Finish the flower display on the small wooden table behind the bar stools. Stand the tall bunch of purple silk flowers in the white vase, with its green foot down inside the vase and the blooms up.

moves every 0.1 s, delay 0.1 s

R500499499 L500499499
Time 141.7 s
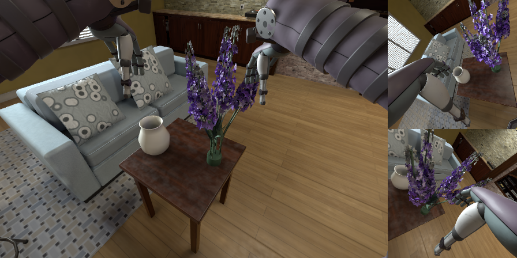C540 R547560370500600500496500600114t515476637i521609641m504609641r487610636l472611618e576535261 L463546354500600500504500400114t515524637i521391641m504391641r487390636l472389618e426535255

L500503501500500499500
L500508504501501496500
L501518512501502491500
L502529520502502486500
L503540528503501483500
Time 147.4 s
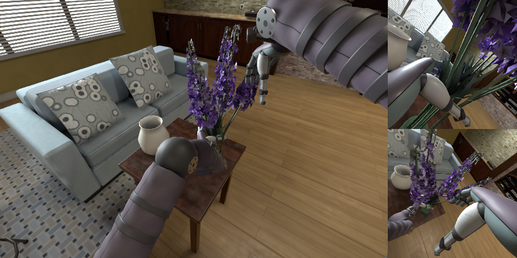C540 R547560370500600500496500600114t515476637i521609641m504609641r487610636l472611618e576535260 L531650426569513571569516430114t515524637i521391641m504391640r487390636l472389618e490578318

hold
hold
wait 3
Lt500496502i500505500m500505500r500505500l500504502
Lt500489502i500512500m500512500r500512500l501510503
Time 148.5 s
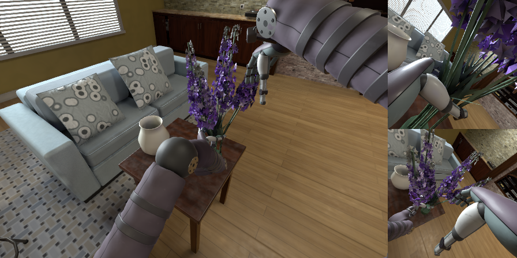C540 R547560370500600500496500600114t515476637i521609641m504609641r487610636l472611618e576535260 L531650426569513571569516430086t515508640i521407641m504407640r488406636l473405621e490578318

Lt500501500i500506500m500512500r500512500l500511500
Lt500505500i500497500m500512500r500512500l500512500
Lm500512500r500512500l500512500
Lt500495501i500503500m500499500r500502500l500502500
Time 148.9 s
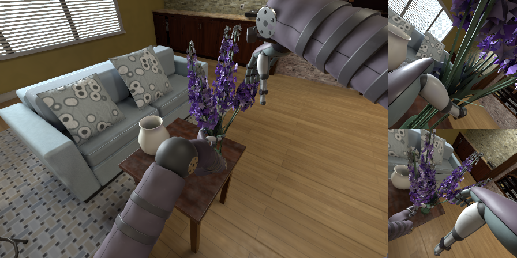C540 R547560370500600500496500600114t515476637i521609641m504609641r487610636l472611618e576535260 L531650426569513571569516430075t515508640i521412641m504423641r488423636l473420621e490578318

Lt500480501i500513499m500499499
Lt501467499i500520498m500503498r500496500
Lt501465497i500518497m500507498
Lt502466496i499523496m500509498r500501500l500501500
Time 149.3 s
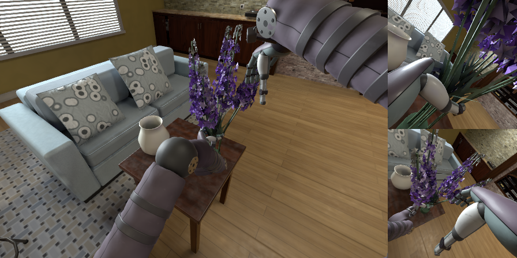C540 R547560370500600500496500600114t515476637i521609641m504609641r487610636l472611618e576535260 L531650426569513571569515429056t514494641i521421640m504425639r488423636l473420621e490578318

Lt504470494i499523495m500513498r500508500l500508500
Li499526494r500509500l499503500
Lt504472494i499526494m500510498r500507500l499503500
Lt502470494i499526494m501509498r500504500l500502500
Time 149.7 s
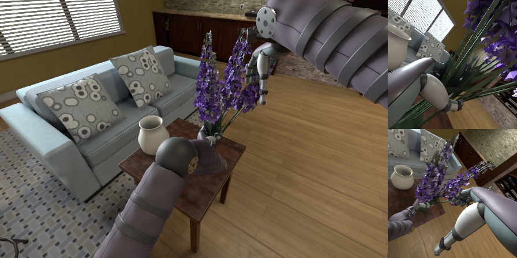C540 R547560370500600500496500600114t515476637i521609641m504609641r487610636l472611618e576535260 L531650426569513571569516429047t515489640i521423640m504431639r488431636l472423621e490578318

Lt503470494
hold
hold
hold
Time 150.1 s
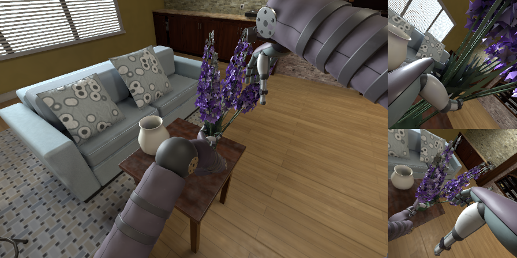C540 R547560370500600500496500600114t515476637i521609641m504609641r487610636l472611618e576535260 L531650426569513571569516429045t515488640i521424641m504431640r488433636l472424621e490578318

hold
hold
Lm500509497l500502500
hold
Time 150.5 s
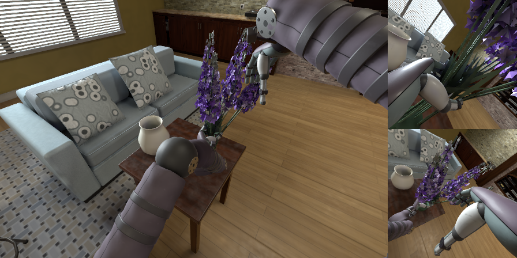C540 R547560370500600500496500600114t515476637i521609641m504609641r487610636l472611618e576535260 L531650426569513571569516429044t515487639i521424641m504432640r488433636l472424621e490578318

hold
hold
Lt503473494l500502500
hold
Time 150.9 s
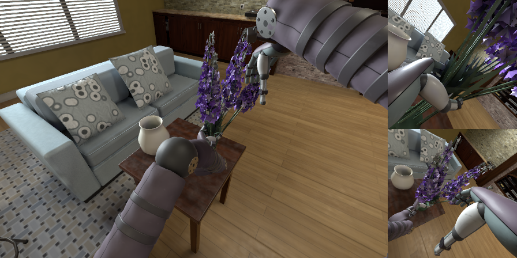C540 R547560370500600500496500600114t515476637i521609641m504609641r487610636l472611618e576535260 L531650426569513571569516429043t515487639i521425641m504432639r488433636l472425621e490578318

hold
Lt503475496i499523494m500508498l501502500
Lt503476496i499522494
Lt502477496i499521494m500507498
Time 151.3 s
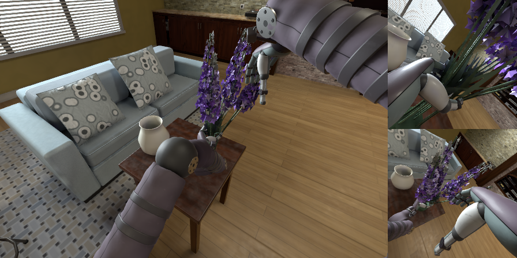C540 R547560370500600500496500600114t515476637i521609641m504609641r487610636l472611618e576535260 L531650426569513571569516429043t515487639i521425641m504433640r488433636l473426621e490578318

Lt502478496i499519494m500506498
Lt502480497i499519495m500505498
Li499518495
Lt502480497l499501500
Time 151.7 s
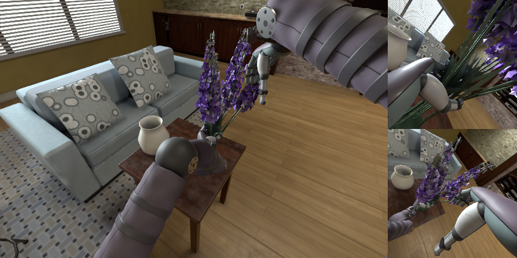C540 R547560370500600500496500600114t515476637i521609641m504609641r487610636l472611618e576535260 L531650426569513571569516429043t515488639i521426641m504433639r488433636l473427621e490578318

hold
L498497499501500499500t503468493i499526493m501511498r500505500
L496493497501500498500t503467492i499527492m501512497l500502500
L494488495502500497500t503466492
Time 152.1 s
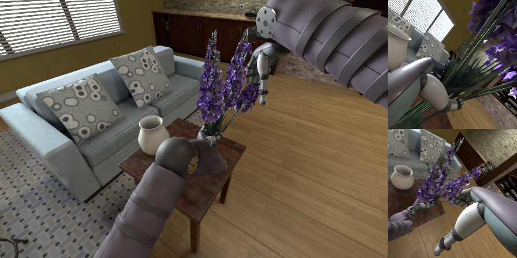C540 R547560370500600500496500600114t515476637i521609641m504609641r487610636l472611618e576535260 L531649426569512571569516430042t515488639i521426641m504434640r488436636l472427621e490578318

L493482493503500497500
L494478493503500497500t503467493
L495475494503500498500t503469493i499525492
L496476496502500498500
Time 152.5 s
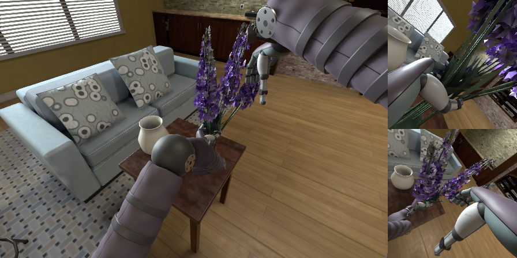C540 R547560370500600500496500600114t515476637i521609641m504609641r487610636l472611618e576535260 L529644425570508571570515430042t515487639i521427641m504434640r488438636l472428621e489575317

L497480497t503471494i498524493m500510497l501502499
L498486498t503472494i498523493
Lm500509497
Lt502473495
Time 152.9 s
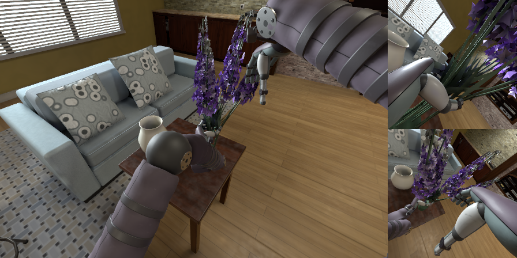C540 R547560370500600500496500600114t515476637i521609641m504609641r487610636l472611618e576535260 L528637424570507571570516430042t516488639i520427641m504435640r488438636l473429620e487570315

hold
hold
L496495499
L493490500501500499500l499500500
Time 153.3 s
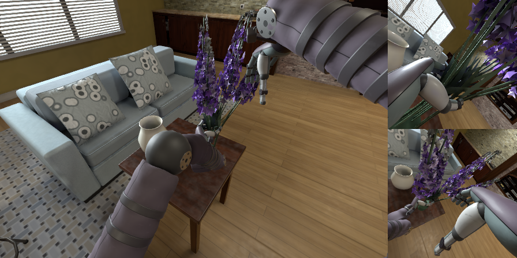C540 R547560370500600500496500600114t515476637i521609641m504609641r487610636l472611618e576535260 L528637424570507571570516430042t516488639i520427641m504435640r488438636l473429620e487570315

L488482501501500498500
L483475502501500497500
L478467503501501497500e484480492
L473460504501501497500
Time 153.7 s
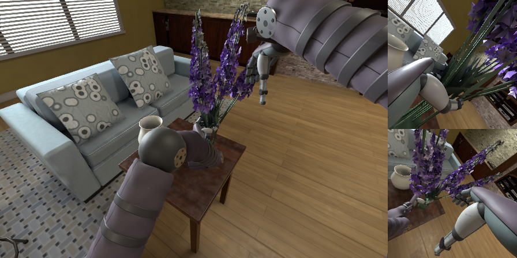C540 R547560370500600500496500600114t515476637i521609641m504609641r487610636l472611618e576535260 L524631425570505571570515430042t516488639i520427641m504435640r488438636l472429620e484567314

L467454505501501496500
L463451506502501496500
L457450508502501495500
L454451510502501495500
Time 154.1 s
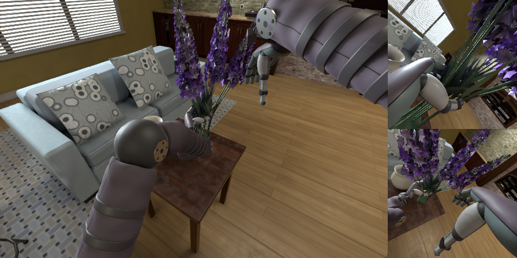C540 R547560370500600500496500600114t515476637i521609641m504609641r487610636l472611618e576535260 L513616427571500570570513430042t516488639i520427641m504435640r488438636l472429620e476558310

L451454511501501495500
L449457512501502496500t501472495m501509497l501500500e467485490
L447461513501502497500
L445464515502502497500
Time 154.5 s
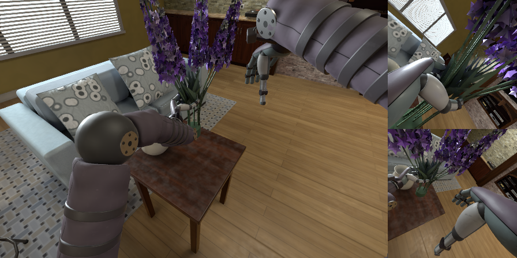C540 R547560370500600500496500600114t515476637i521609641m504609641r487610636l472611618e576535260 L497601431572496569569510428042t515488639i520427641m504435640r488438636l473428620e463551306

L443469516502501497500
L441473518501501497500
L441479518501501498500
L440483519500501498500
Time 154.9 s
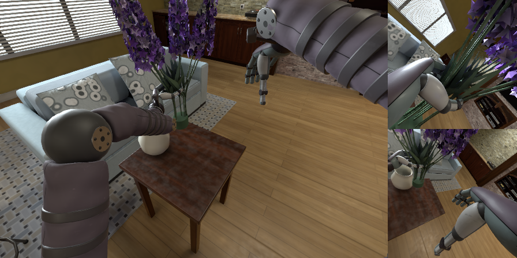C540 R547560370500600500496500600114t515476637i521609641m504609641r487610636l472611618e576535260 L478590437573492568568509427042t515488640i521427641m504435640r488438636l473428620e452549305

L440488520501501498500e475510510
L440491521e476513513
L441496521500502499500e477517515
L442499520
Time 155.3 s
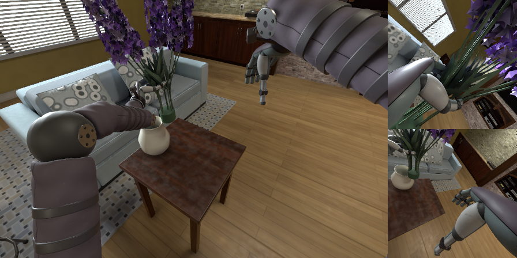C540 R547560370500600500496500600114t515476637i521609641m504609641r487610636l472611618e576535260 L458586444574490566567508426042t515488640i521427641m504435640r488438636l473428620e443552308

L446502519500501500500
L451503517t503472494m500510496l499501500
L459502514501501500500
L466502512
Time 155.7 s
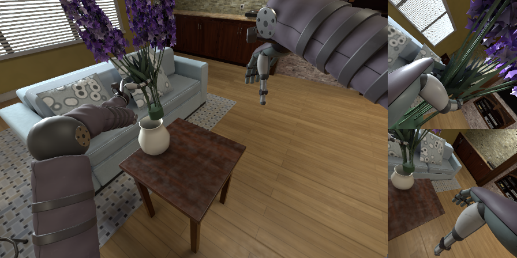C540 R549557367500600500497500600114t515476637i521609641m504609641r487610636l472611618e578532257 L443584449576490565566508425042t515488639i520427641m504435640r488438636l472428620e437556310

L475501508t502471494
L483501505t502470494i500524493m501511496
L491500502l501501500
hold
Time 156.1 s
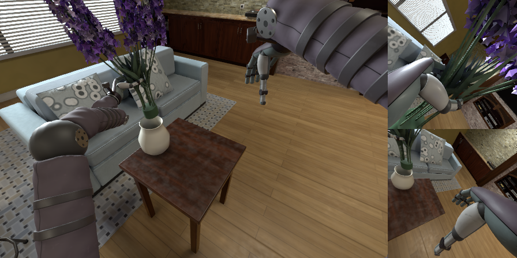C540 R549557367500600500497500600114t515476637i521609641m504609641r487610636l472611618e578532257 L434585452576490564565508424042t515488639i521427641m504435640r488438636l472428621e432561314

Lt503471495i498523493
hold
hold
hold
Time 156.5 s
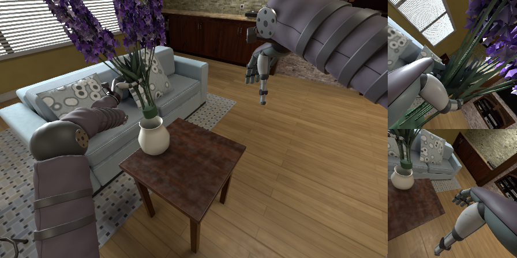C540 R549557367500600500497500600114t515476637i521609641m504609641r487610636l472611618e578532257 L433585452576490564565508424042t515488639i521427641m504435640r488438636l473429621e432562314

hold
L502498499
hold
hold
hold
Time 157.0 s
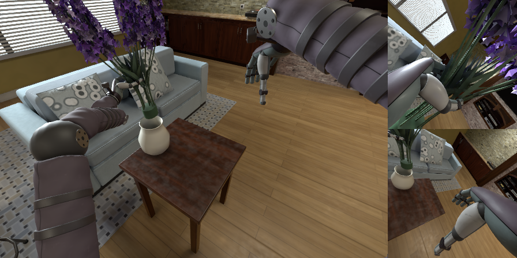C540 R549557367500600500497500600114t515476637i521609641m504609641r487610636l472611618e578532257 L434585452576490564565508424042t515488639i521427641m504435640r488438636l473429621e432562314

hold
L500502494
L499505490
L499510485
L499513483
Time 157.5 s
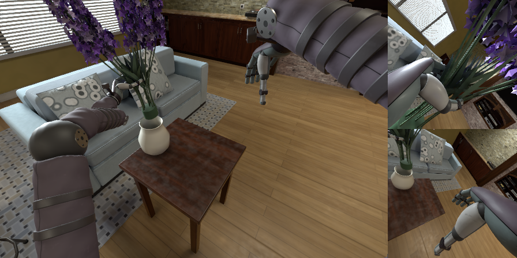C540 R549557367500600500497500600114t515476637i521609641m504609641r487610636l472611618e578532257 L434586451576490564565508424042t515488639i521427641m504435640r488438636l473429621e432561313

L499517483t502472495
L500519486e501500500
L501523492e502505505
L503526497e503510510
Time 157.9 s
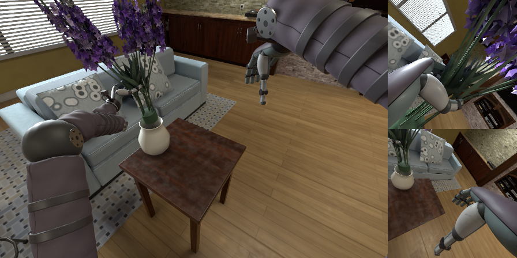C540 R549557367500600500497500600114t515476637i521609641m504609641r487610636l472611618e578532257 L433591446576490564565508425042t515488639i521427641m504435640r488438636l473429621e431559312

L503527501
L504528502499500501500
L506531503
L508534505498500502500
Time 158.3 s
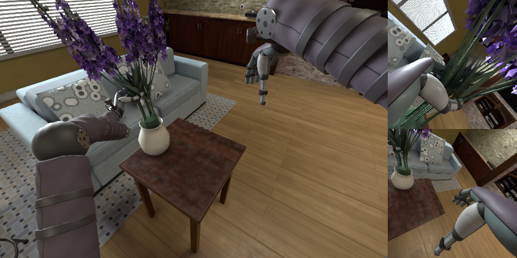C540 R549557367500600500497500600114t515476637i521609641m504609641r487610636l472611618e578532257 L434601446576490564565508424042t515488639i521427641m504435640r488438636l473429621e432563315

L509538506498500502500
L509540506498500503500
L507543504498500503500e506524516
L504545502497500503500e505525516
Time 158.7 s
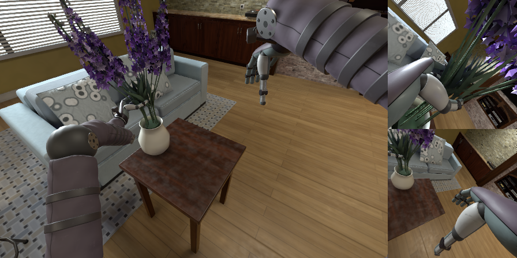C540 R549557367500600500497500600114t515476637i521609641m504609641r487610636l472611618e578532257 L437614448576494564565508424042t515488639i521427641m504435640r488438636l473429621e433570320

L502546501497500503500e504526515
L501545500497500503500e501526514
L501541499498500503500e502525513
L501534499
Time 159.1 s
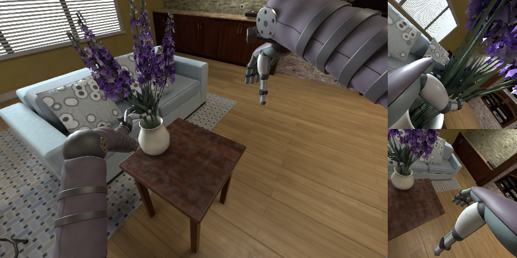C540 R549557367500600500497500600114t515476637i521609641m504609641r487610636l472611618e578532257 L438630449576498564564508424042t515488639i521427641m504435640r488438636l473429621e434578325

L502525500499500502500
L503518501m501511495l499501500
L503513501499500501500
L502510501499500501500
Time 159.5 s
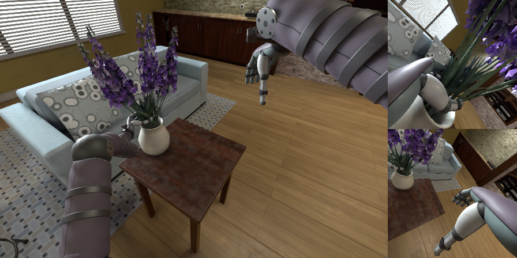C540 R549557367500600500497500600114t515476637i521609641m504609641r487610636l472611618e578532257 L439641449576501564564508424042t515488639i521427641m504435640r488438636l473429621e435584328

L501506500
hold
Lt502470495
hold
